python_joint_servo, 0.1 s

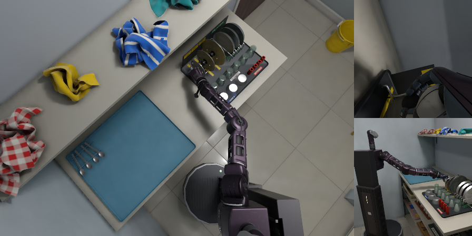R joints 141 119 -135 56 18 -23 23, 185 -825 78, -16 -61 -78, 69 -63 35, 24, tips 13 20 104, 19 53 105, 5 60 105, -8 36 47, -18 35 43. Torso joints 712. Base. Camera 317 -269 1290, -1 -21 -98, -100 2 0
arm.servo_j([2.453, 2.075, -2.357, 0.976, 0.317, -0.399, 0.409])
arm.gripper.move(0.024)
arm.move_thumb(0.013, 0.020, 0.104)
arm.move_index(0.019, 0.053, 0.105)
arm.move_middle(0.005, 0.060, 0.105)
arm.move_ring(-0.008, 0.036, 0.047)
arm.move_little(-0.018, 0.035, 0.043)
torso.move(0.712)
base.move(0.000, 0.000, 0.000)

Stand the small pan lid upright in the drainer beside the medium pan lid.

arm.servo_j([2.452, 2.075, -2.356, 0.978, 0.316, -0.401, 0.409])
arm.gripper.move(0.010)
arm.move_thumb(0.012, 0.020, 0.104)
arm.move_index(0.019, 0.052, 0.105)
arm.move_middle(0.005, 0.059, 0.105)
arm.move_little(-0.018, 0.034, 0.043)
